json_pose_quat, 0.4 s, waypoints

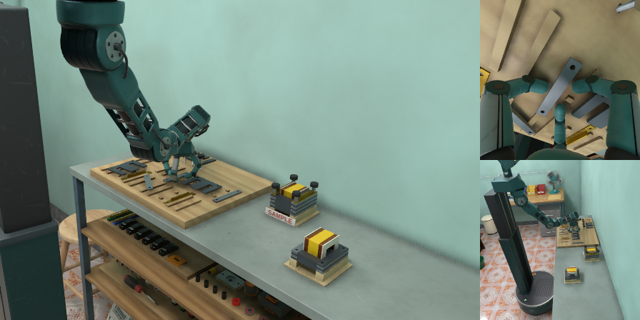R 463 276 26, -6 -1 -100, 23 -97 0, 42, tips 0 -29 137, 25 15 136, -25 15 137. Base. Camera -315 -943 665, 61 71 -36, 77 -64 5
{"arm": {"position": [0.463, 0.276, 0.026], "rotation": [0.003, 0.993, 0.115, -0.030], "gripper": 0.042, "thumb": [0.000, -0.029, 0.137], "index": [0.025, 0.015, 0.136], "middle": [-0.025, 0.015, 0.137]}, "base": [0.000, 0.000, 0.000]}

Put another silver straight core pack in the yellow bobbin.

{"arm": {"position": [0.463, 0.277, 0.026], "gripper": 0.030, "thumb": [0.000, -0.022, 0.137], "index": [0.021, 0.013, 0.136], "middle": [-0.020, 0.012, 0.137]}}
